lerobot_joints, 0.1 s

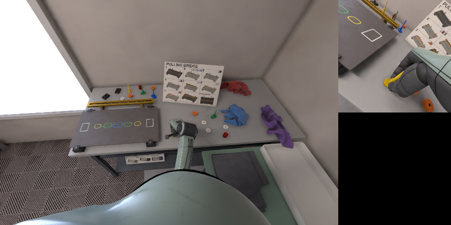R joints -7 2 110 18 -79 -21, 546 141 29, -3 6 -100, 86 51 0, 0, tips 19 42 148, 22 69 150, 8 52 86, -13 48 76. Torso joints 715. Base. Head 18 52. Camera 102 24 829, 59 19 -79, 31 -95 0
{"j1.pos": -7.0, "j2.pos": 1.7, "j3.pos": 110.1, "j4.pos": 17.5, "j5.pos": -78.6, "j6.pos": -20.6, "grip.pos": 0, "thumb_x.pos": 19.0, "thumb_y.pos": 42.2, "thumb_z.pos": 148.2, "index_x.pos": 21.5, "index_y.pos": 69.2, "index_z.pos": 149.8, "middle_x.pos": 8.2, "middle_y.pos": 51.8, "middle_z.pos": 86.1, "ring_x.pos": -13.4, "ring_y.pos": 48.4, "ring_z.pos": 76.1, "t1.pos": 715.2, "forward.pos": 0.0, "left.pos": 0.0, "turn_left.pos": 0.0, "pan.pos": 18.3, "tilt.pos": 51.8}

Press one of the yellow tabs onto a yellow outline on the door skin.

{"j1.pos": -7.0, "j2.pos": 2.0, "j3.pos": 111.0, "j4.pos": 17.5, "j5.pos": -79.7, "j6.pos": -20.3, "grip.pos": 0, "thumb_x.pos": 21.4, "thumb_y.pos": 60.6, "thumb_z.pos": 142.5, "index_x.pos": 24.7, "index_y.pos": 52.0, "index_z.pos": 143.4, "middle_x.pos": 8.2, "middle_y.pos": 51.9, "middle_z.pos": 81.9, "ring_x.pos": -13.4, "ring_y.pos": 48.4, "ring_z.pos": 73.4, "t1.pos": 715.3, "forward.pos": 0.0, "left.pos": 0.0, "turn_left.pos": 0.0, "pan.pos": 18.3, "tilt.pos": 51.8}
